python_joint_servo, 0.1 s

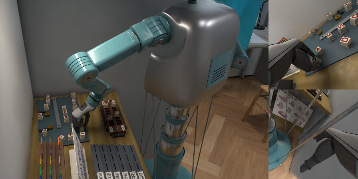R joints -32 29 -29 121 5 -49 -2, 161 -151 -5, -11 -10 -99, 76 63 -15, 96, tips 15 -12 123, 21 106 124, 4 106 125. L joints 41 72 -100 115 16 -80 151, 249 445 37, 0 0 -100, -26 -97 0, 11, tips 15 -28 124, 15 -65 126, 7 -43 74. Torso joints 431. Base. Camera -578 987 869, 57 -63 -53, -71 -70 7
right.servo_j([-0.554, 0.500, -0.502, 2.106, 0.084, -0.851, -0.027])
right.gripper.move(0.096)
right.move_thumb(0.015, -0.012, 0.123)
right.move_index(0.021, 0.106, 0.124)
right.move_middle(0.004, 0.106, 0.125)
left.servo_j([0.719, 1.250, -1.752, 2.011, 0.285, -1.393, 2.632])
left.gripper.move(0.011)
left.move_thumb(0.015, -0.028, 0.124)
left.move_index(0.015, -0.065, 0.126)
left.move_middle(0.007, -0.043, 0.074)
torso.move(0.431)
base.move(0.000, 0.000, 0.000)

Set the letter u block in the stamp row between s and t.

left.gripper.move(0.006)
left.move_thumb(0.015, -0.032, 0.124)
left.move_index(0.015, -0.060, 0.126)
left.move_middle(0.007, -0.044, 0.074)
